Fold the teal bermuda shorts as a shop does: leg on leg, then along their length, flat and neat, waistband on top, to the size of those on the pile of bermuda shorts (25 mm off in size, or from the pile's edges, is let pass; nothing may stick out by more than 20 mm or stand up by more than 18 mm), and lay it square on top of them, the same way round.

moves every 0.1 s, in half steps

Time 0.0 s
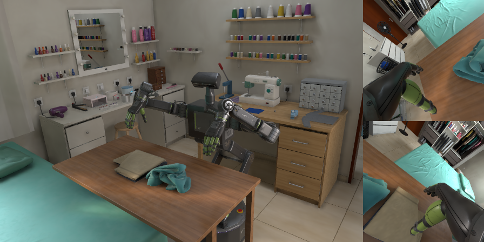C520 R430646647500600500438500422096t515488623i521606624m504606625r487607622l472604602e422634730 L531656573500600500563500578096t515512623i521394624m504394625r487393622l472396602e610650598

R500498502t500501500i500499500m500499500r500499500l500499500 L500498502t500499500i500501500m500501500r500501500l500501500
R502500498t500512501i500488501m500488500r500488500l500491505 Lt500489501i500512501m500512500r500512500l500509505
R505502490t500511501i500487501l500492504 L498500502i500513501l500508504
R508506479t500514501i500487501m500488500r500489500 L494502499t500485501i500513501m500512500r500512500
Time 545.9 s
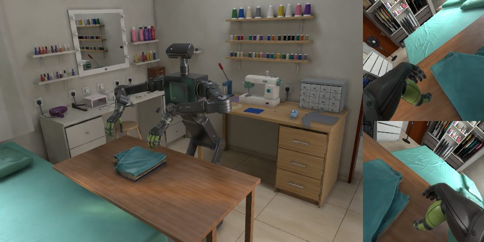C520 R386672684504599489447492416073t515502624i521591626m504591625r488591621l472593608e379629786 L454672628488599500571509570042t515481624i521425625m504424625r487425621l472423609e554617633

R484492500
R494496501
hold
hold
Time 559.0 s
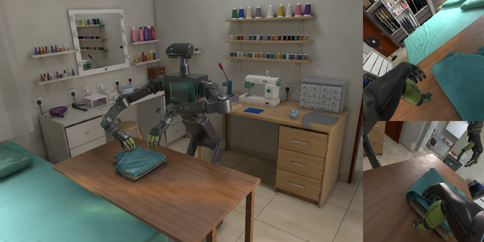C520 R402702689517598505588487454072t515503624i521590626m504591625r488591621l473593608e385643766 L454672628488599500571508570042t515481624i521425625m504424625r487425621l472423609e554617633

R498464502498508498500
R496472502494516497500r499500500
R488476501492520497500
R478478498490524497500
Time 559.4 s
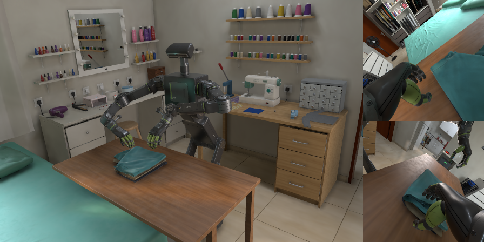C520 R401696689519598500583484447072t515503624i521590626m503590626r487591621l473593608e383642771 L454672628488599500571509570042t515481624i521425625m504424625r487425621l472423609e554617633

R470482497490524497500
R464484494490524497500
R455486491490524495500
R447488489490526495500
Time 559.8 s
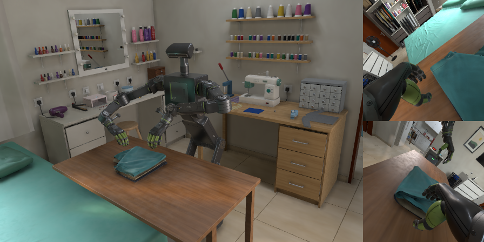C520 R393693686521597489571477434072t515503624i521590626m503590626r487591621l473593608e383641777 L454672628488599500571509570042t515481624i521425625m504424625r487425621l472423609e554617633

R443492488492524497500
R441492486492522497500
R447494487492518497500e499498490
R455496489494514499500
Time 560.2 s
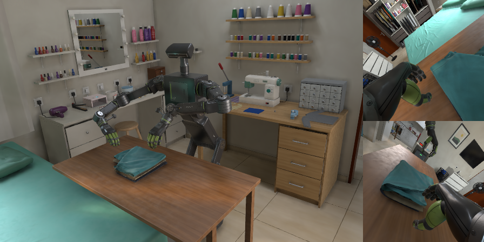C520 R381692683522596480559471425072t515503624i521590626m503590626r487591621l473593608e383642776 L454672628488599500571509570042t515481624i521425625m504424625r487425621l472423609e554617633

R467496493496510500500
R480496496498508500500
R492498499
hold
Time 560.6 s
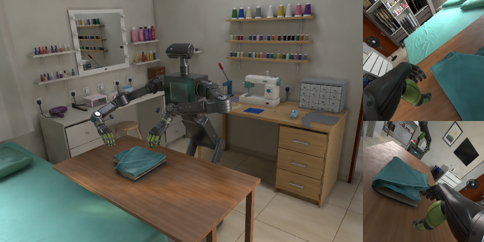C520 R375691681520595477554470422072t515503624i521590626m503590626r487591621l473593608e383642775 L454672628488599500571509570042t515481624i521425625m504424625r487425621l472423609e554617633

hold
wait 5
R504496502500504500500t500489500i500511500m501512499r500510500l500508496 Lt500512500i500488500m500488500r500487500l500488500
R506492503500506500500t500485499i500515499m501516499r500515500l500509496 L504498502t500524500i500476500m500477500r500478501l500478496
R505488507502512500500 L506496503t500529498i500473499m500473500r500472500l500476493
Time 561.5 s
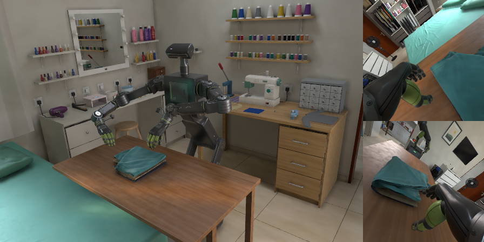C520 R376691682520595477553470420091t515494624i521601626m504600626r487600622l473597606e383642777 L454672628488599500571509570064t515492625i521413626m504413626r487413622l472411609e554617633

R505484509504516500500r500507500l499507496 L508494503i500482499m500480500r500480500
R509480509504522498500 L510492503t500510498i500491498r500490499
R511474509504526498500 L510492503
R511472511506530499500 L510492501
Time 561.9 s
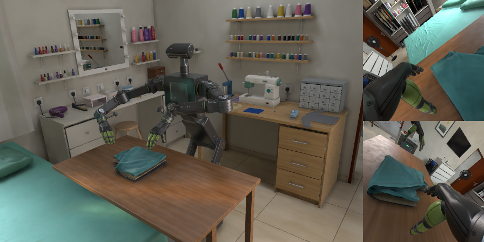C520 R377688683517596478539473412096t515488623i521604625m504606625r487607622l473601604e382639784 L456671628488599500571509570096t515512623i521396625m504394626r487394622l472396603e556617633

R511470511506530499500 L512492501i500498499
R513470513506530499500 L512492503
R513472513506532499500 L512492503
R513472511506532499500 L512492503
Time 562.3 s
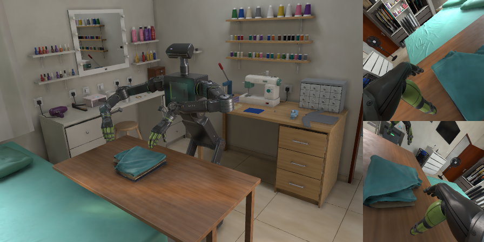C520 R379682686513597479518477404096t515488623i521604625m504606625r487607622l473601604e381632792 L458670629488599500571509570096t515512623i521399626m504394626r487394622l472396602e558616634

R513470511506530499500e496464518 L512492503
R513470511506530499500 L510492503
R513470511506532499500 L510492503
R513472511506532497500 L512492503
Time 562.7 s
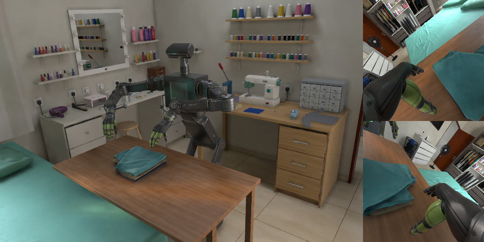C520 R381676688508598481496482402096t515488623i521604625m504606625r487607622l473601604e380626796 L460668629488599500571509570096t515512623i521399626m504394626r487394622l472396602e560616634

R513472511508532497500 L512492503
R511472511508532499500 L512492503
R511472511506532499500 L512492503
R511472511506530499500 L512492503
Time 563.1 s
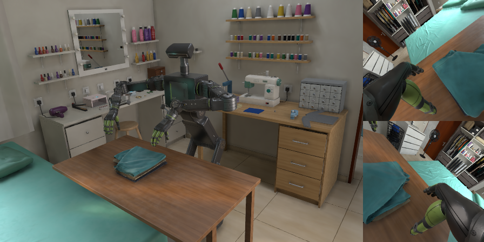C520 R383671691506599485473487405096t515488623i521604625m504606625r487607622l473601604e380624798 L462667629488599500571509570096t515512623i521399626m504394626r487394622l472396602e562615635

R511474511506528499500 L510492503
R511478509504524498500 L508492501
R509482507504520498500 L508494501
R506486505504514498500
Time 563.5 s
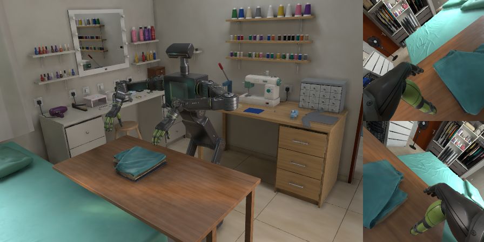C520 R385666693504599488455491411096t515488623i521604625m504606625r487607622l473601604e380623797 L463666630488599500571509570096t515512623i521399626m504394626r487394622l472396602e564615635

R504490502502508500500 L504496502
R502494502500504500500
R502496502
hold
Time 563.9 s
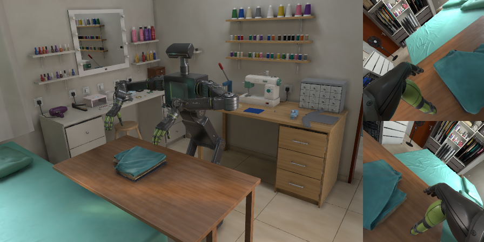C520 R385665693504599488452491413096t515488623i521604625m504606625r487607622l473601604e380622796 L464665630488599500571509570096t515512623i521399626m504394626r487394622l472396602e564615635

hold
hold
hold
hold
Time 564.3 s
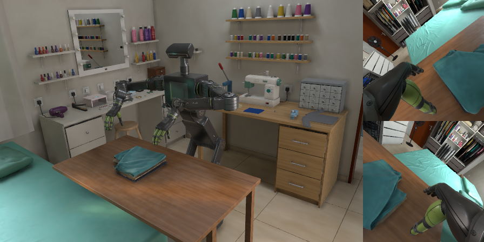C520 R385665693504599488452491413096t515488623i521604625m504606625r487607622l473601604e380622796 L464665630488599500571509570096t515512623i521399626m504394626r487394622l472396602e564615635

hold
hold
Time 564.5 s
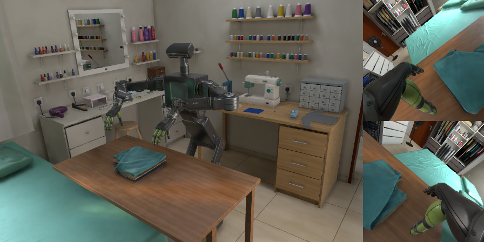C520 R385665693504599488452491413096t515488623i521604625m504606625r487607622l473601604e380622796 L464665630488599500571509570096t515512623i521399626m504394626r487394622l472396602e564615635

hold
hold
hold
hold
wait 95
done
